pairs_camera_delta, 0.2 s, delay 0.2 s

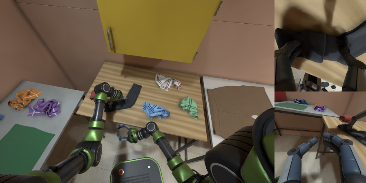R -130 261 791, -92 -16 37, 29 -90 33, 14, tips 0 -16 145, 12 15 147, -12 15 147. L -144 97 910, 0 58 82, 95 -26 18, 101, tips 0 60 146, 12 -59 147, -12 -58 146. Base. Head -9 54. Camera 1595, 0 -58 -81

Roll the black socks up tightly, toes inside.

R: position x=+0 y=+0 z=+0 thumb thumb_x=+0 thumb_y=-1 thumb_z=+1 index index_x=+0 index_y=+0 index_z=+0 middle middle_x=+0 middle_y=-1 middle_z=+0 | L: position x=-7 y=+6 z=+2 rotation rx=-0.2 ry=+0.3 rz=-0.2 grip=+16 thumb thumb_x=+0 thumb_y=+8 thumb_z=+0 index index_x=+0 index_y=-7 index_z=+0 middle middle_x=+0 middle_y=-10 middle_z=+1 | base forward=+0 left=+0 turn_left=+0.0 | head pan=+0.0 tilt=-0.1
